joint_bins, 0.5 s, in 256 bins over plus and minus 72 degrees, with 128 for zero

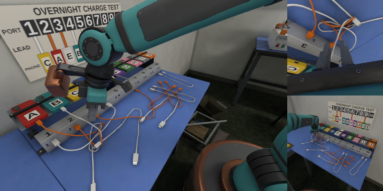R joints 8 1 111 9 49 -34, 713 -66 108, 34 8 -94, -35 94 -5, 21. Camera 526 227 403, 4 -80 -59, -100 -4 -2

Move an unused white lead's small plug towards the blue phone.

124 130 130 131 136 82 47
